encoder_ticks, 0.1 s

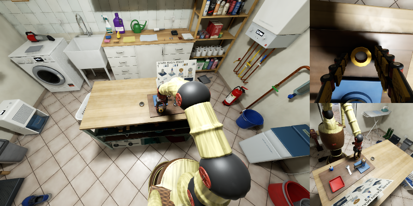R joints -24 17 48 73 0 41 0, 577 247 892, 1 0 -100, -41 91 0, 54. Torso joints 255. Camera 51 209 1736, 57 11 -81, 18 -98 0
1772,2245,2593,2883,2047,2512,2047,54,255

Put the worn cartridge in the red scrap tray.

1772,2190,2588,2914,2046,2510,2051,54,255
